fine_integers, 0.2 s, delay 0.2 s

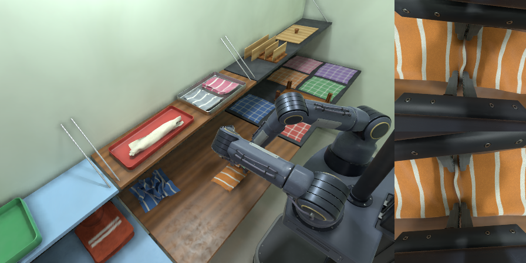R 429 25 15, 17 0 -98, 3 -100 0, 3. L 513 26 16, -17 -1 -99, -3 100 0, 10. Base. Camera 50 659 1013, 55 -48 -69, -72 -69 -10
42933,2535,1548,31287,429,2752,337,51342,2648,1584,503,-29708,107,976,0,0,0

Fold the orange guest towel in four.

42494,2498,4622,31302,651,2693,73,50891,2744,4630,569,-29690,124,641,-1,16,2
